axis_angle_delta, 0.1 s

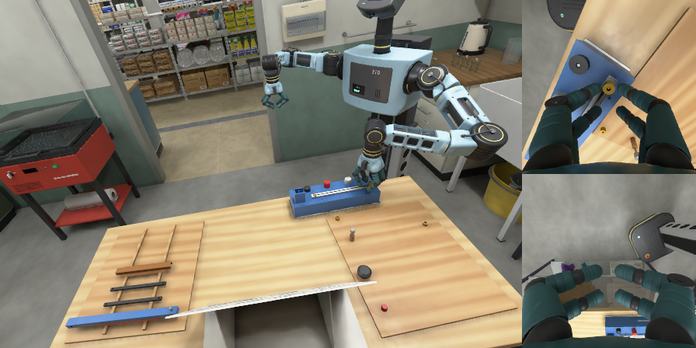R 362 -340 235, 0 0 -100, -87 50 0, 13, tips 19 -15 109, 19 14 109, -19 15 109, -19 -15 109. L 386 230 94, 0 0 -100, -6 100 0, 21, tips 19 18 131, 19 -19 131, -19 -18 131, -19 18 131. Base. Camera 1083 678 770, -39 -70 -60, -81 57 -14

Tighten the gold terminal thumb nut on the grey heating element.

right gripper: 1.2; thumb: 0.0 0.1 0.0; index: 0.0 0.0 0.0; middle: 0.0 -0.1 0.0; ring: 0.0 0.0 0.0
left position: 0.0 0.1 0.0; rotation: 0.04 0.03 1.00 2.2; gripper: 2.1; thumb: 0.0 0.0 0.0; index: 0.0 0.1 0.0; middle: 0.0 0.0 0.0; ring: 0.0 0.0 0.0
base: 0.0 0.0 0.0
